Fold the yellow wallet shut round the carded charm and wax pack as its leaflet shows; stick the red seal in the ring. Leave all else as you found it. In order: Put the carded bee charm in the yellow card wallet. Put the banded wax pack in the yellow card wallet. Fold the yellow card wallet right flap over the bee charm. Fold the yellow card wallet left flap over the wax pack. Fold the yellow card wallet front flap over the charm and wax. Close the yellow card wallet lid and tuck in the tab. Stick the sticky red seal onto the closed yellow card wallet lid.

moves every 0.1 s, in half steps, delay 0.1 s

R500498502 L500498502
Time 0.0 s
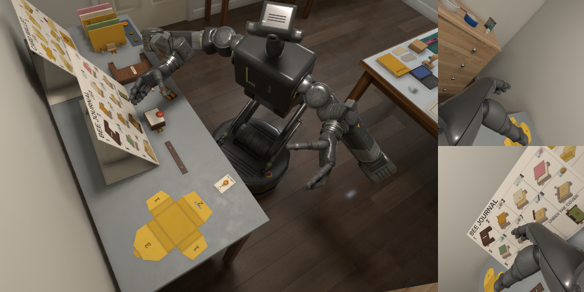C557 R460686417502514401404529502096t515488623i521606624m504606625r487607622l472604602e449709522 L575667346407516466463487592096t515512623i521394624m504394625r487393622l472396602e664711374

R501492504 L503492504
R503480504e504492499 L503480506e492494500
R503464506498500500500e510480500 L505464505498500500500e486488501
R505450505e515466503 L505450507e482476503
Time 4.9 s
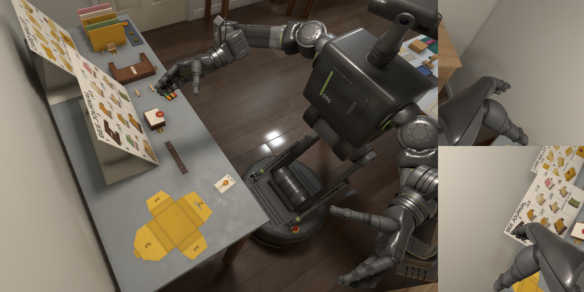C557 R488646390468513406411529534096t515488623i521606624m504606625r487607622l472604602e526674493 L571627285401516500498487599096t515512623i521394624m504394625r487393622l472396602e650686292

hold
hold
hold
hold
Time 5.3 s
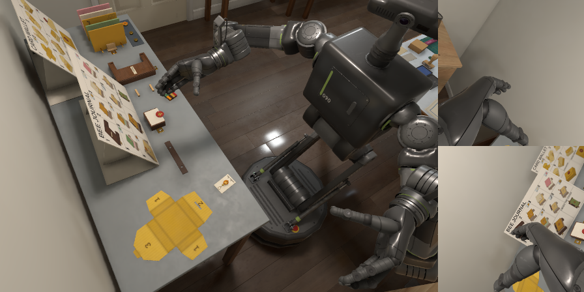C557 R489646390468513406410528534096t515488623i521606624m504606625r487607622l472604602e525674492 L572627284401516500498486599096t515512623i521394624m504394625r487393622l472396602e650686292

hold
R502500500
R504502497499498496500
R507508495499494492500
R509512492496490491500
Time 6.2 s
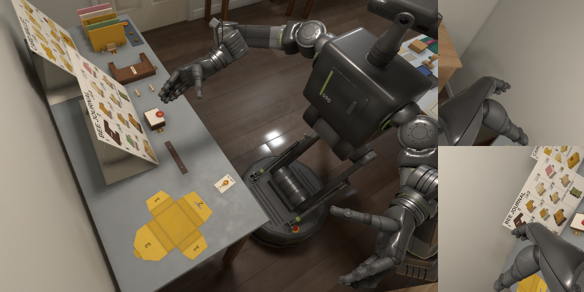C557 R492650387479513403412540524096t515488623i521606624m504606625r487607622l472604602e526675493 L572627284401516500498486599096t515512623i521394624m504394625r487393622l472396602e650686292

R525522483489480474500
R529522482486480470500e507500515
R532516484484478466500e509500517
R534512486479478461500e511504516
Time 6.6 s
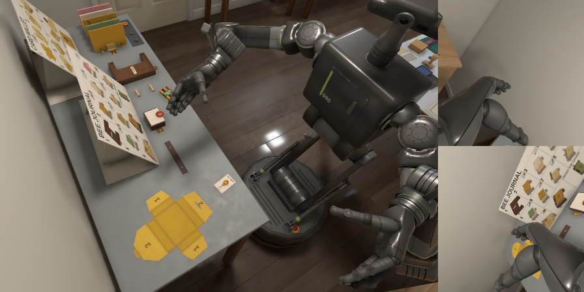C557 R497655383494507400419558509096t515488623i521606624m504606625r487607622l472604602e528676496 L572627284401516500498486599096t515512623i521394624m504394625r487393622l472396602e650686292

R534508488476478458500e513510516
R535502489473480454500e511508516
R533492494468480451500e513508518
R528484497466482447500e514508520
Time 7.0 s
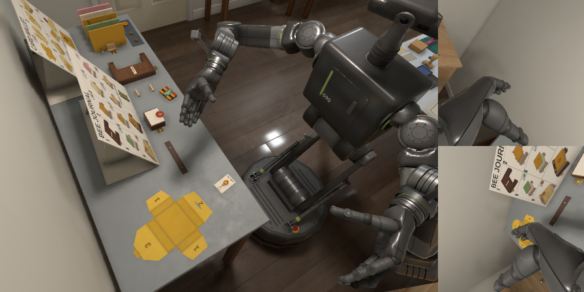C557 R504655380507492401436577490096t515488623i521606624m504606625r487607622l472604602e530678498 L572627284401516500498486599096t515512623i521394624m504394625r487393622l472396602e650686292

R521474502461484444500e516508519
R512466508458488441500e516506519
R499460516456492439500e516506521
R486456523456496437500e516506521
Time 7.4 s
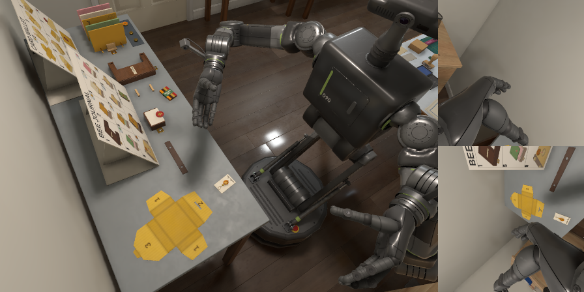C557 R508650381508463407472588463096t515488623i521606624m504606625r487607622l472604602e533679501 L572627284401516500498486599096t515512623i521394624m504394625r487393622l472396602e650686292

R471454530453500433500e518506519
R456456537452504430500e518504521
R439462546452510430500e518504521
R424470553452514428500e518506519
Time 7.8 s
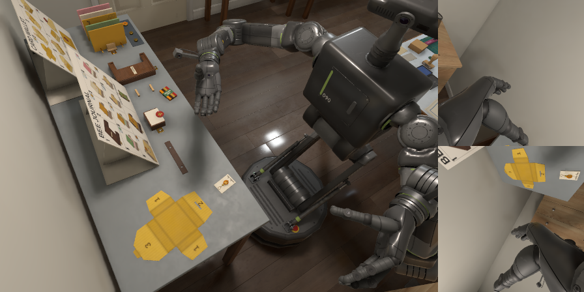C557 R502640387485438423510576436096t515488623i521606624m504606625r487607622l472604602e536680506 L572627284401516500498486599096t515512623i521394624m504394625r487393622l472396602e650686292

R412480561452520426500e518504519
R401496569453522423500e518502519
R396516576457526421500
R393532583459528420500
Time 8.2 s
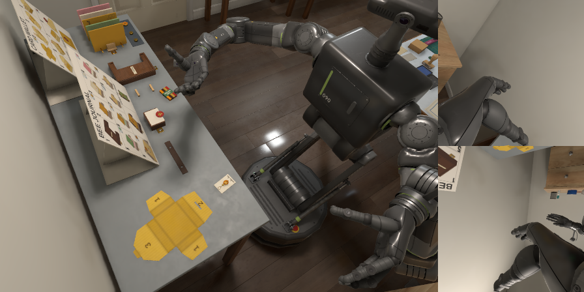C557 R480637402438437453532535412096t515488623i521606624m504606625r487607622l472604602e540680511 L572627284401516500498486599096t515512623i521394624m504394625r487393622l472396602e650686292

R398552586461532420500
R406568587463534421500e517502517
R417584589467534421500e517502515
R429600587471534420500e515498515
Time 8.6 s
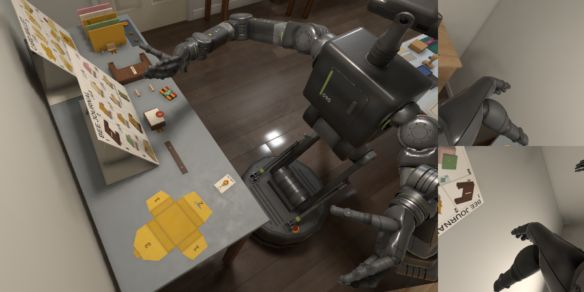C557 R461647417408467479523499403096t515488623i521606624m504606625r487607622l472604602e543679514 L572627284401516500498486599096t515512623i521394624m504394625r487393622l472396602e650686292

R446608583473534422500e515494517
R462616580475534421500e513494516
R480618577477532423500e513494514
R497616570482530424500e513492516
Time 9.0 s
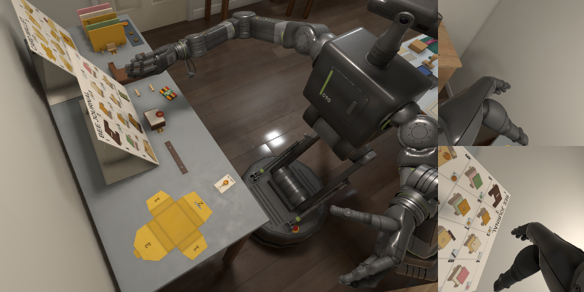C557 R449671435402518503493475403096t515488623i521606624m504606625r487607622l472604602e546678517 L572627285401516500498486599096t515512623i521394624m504394625r487393622l472396602e650686292

R514612563482528426500e513492514
R527606556485526430500e510492512
R536596550488522433500e508490511
R539582544488520437500e506490509
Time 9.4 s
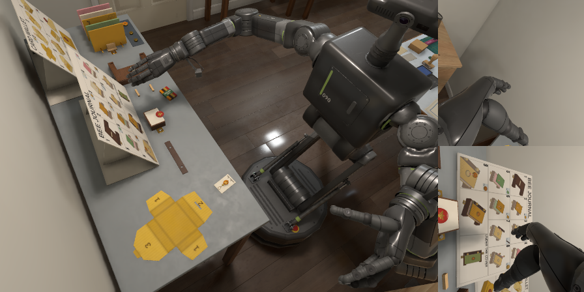C557 R452698450429569516458477412096t515488623i521606624m504606625r487607622l472604602e549677521 L572627285401516500498486599096t515512623i521394624m504394625r487393622l472396602e650686292

R540568539487518441500e503490507
R539556533488516447500e503490507
R536544530489514453500e503490506
R532530529488512457500e501490504
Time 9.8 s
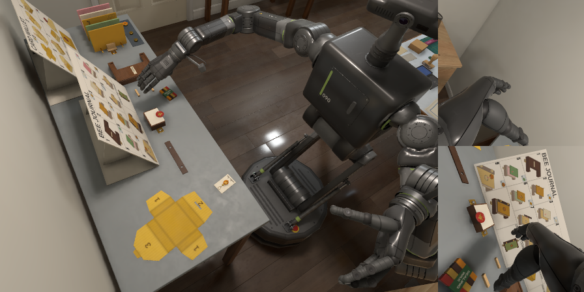C557 R460711457459590516443488418096t515488623i521606624m504606625r487607622l472604602e550675522 L572627285401516500498486599096t515512623i521394624m504394625r487393622l472396602e650686292

R527520525487510464500
R520514523488508470500
R514508520489508474500
R511502516490506478500
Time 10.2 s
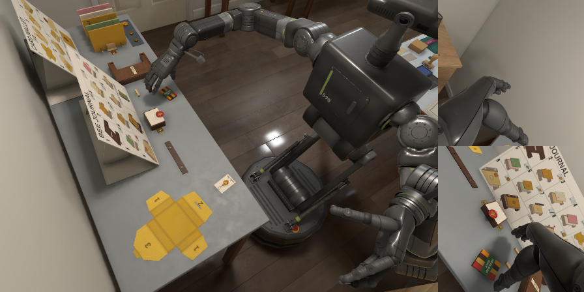C557 R467717463486599509435498424096t515488623i521606624m504606625r487607622l472604602e550673523 L572627285401516500498487599096t515512623i521394624m504394625r487393622l472396602e650686292

R508498513491506483500
R506496509492504487500e498492502
R505498507494504489500
R503498506497502493500
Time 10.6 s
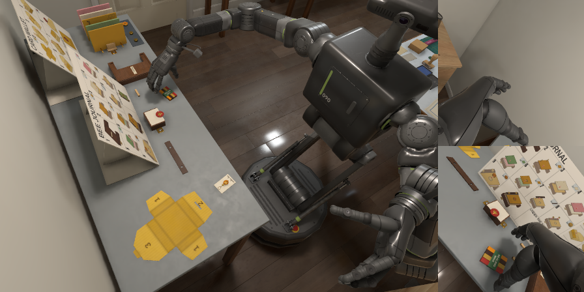C557 R468717465497600503433500426096t515488623i521606624m504606625r487607622l472604602e550673523 L572627285401516500498487599096t515512623i521394624m504394625r487393622l472396602e650686292

R503498504497502496500
hold
hold
hold
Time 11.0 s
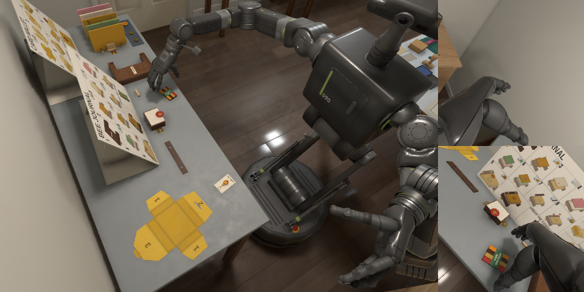C557 R469717466501600501432501427096t515488623i521606624m504606625r487607622l472604602e550672523 L572627285401516500498486599096t515512623i521394624m504394625r487393622l472396602e650686292

hold
hold
R502496498
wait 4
Li499500500m500513500r500505501
Li496500500m500539491r500528499l501515506
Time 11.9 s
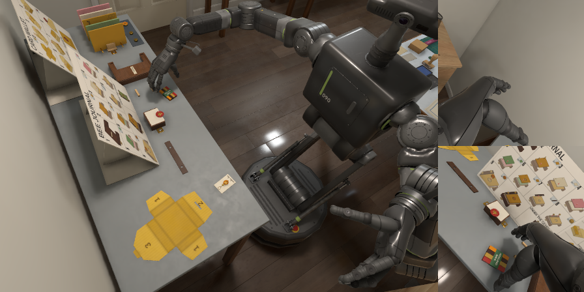C557 R469717466501600501432501427096t515488623i521606624m504606625r487607622l472604602e550672523 L572627285401516500497487599096t515512623i521394624m504394625r487393622l472396602e650686292

Li495500500m501556468r501560478l505546502
Li495500500m502546454r502558452l507563477
Lm502523460r504534448l506547454
Lr502508467l504518458
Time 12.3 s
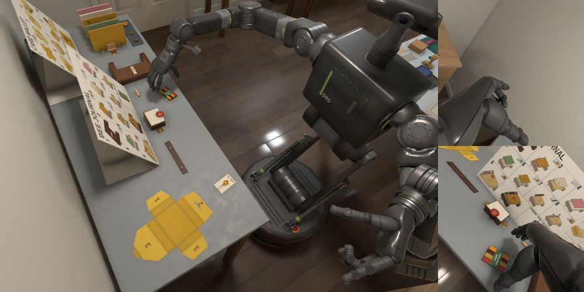C557 R469717466501600501432501427096t515488623i521606624m504606625r487607622l472604602e550672523 L572627285401516500497486599073t515512623i516395624m505454587r490458587l477454593e650686292

Li500499500l500500480
Lm500500498l501500496
Lr500500499l501500498
Rm500499500
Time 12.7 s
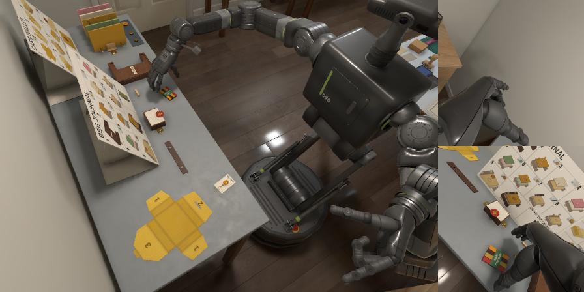C557 R469717466501600501432501427096t515488623i521606624m504606625r487607622l472604602e550672523 L572627285401516500497486599072t515512623i515394624m506457575r490460567l478461562e650686292

Ri498500500m500488501r500494501l500499501 Ll500499498
Ri496500500m500457488r500467498l502482507
Ri495500500m501442464r502438474l505451500 Ll500500499
Rm502456455r502445453l507438474
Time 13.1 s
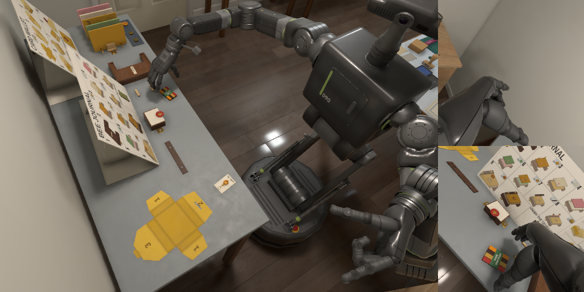C557 R469717466501600501432501427088t515488623i518605624m504576620r487584622l473593607e550672523 L572627285401516500498487599071t515512623i515395624m506457574r490460566l479461560e650686292

Ri498500500m502480466r503470452l505457454
Rm501496485l503484459
Rm501498493r500499491l500499480
Rm500500495
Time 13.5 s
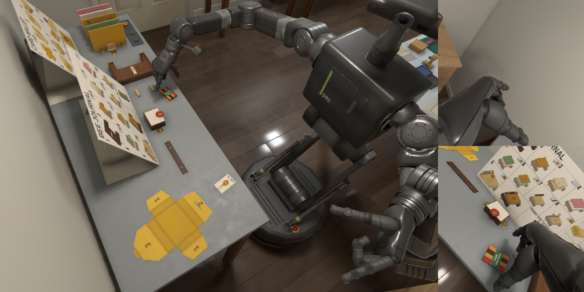C557 R469717466501600501432501427072t515488623i516605624m506544578r490540571l478538563e550672523 L572627285401516500498487599071t515512623i515395624m506457574r490460566l479461560e650686292

R502508498t500505501i500495501r500500496l500501498 L497508505496506499500t500495501i500505501
R502530500500500498500t500510502i500490502l501501499 L491524518487516496500t500490501i500510501
R502540500t500512501i500489501 L485538529479524494500t500488501i500512501
R500526500t500511500i500487496 L480544534476528492500t500489499i500509499
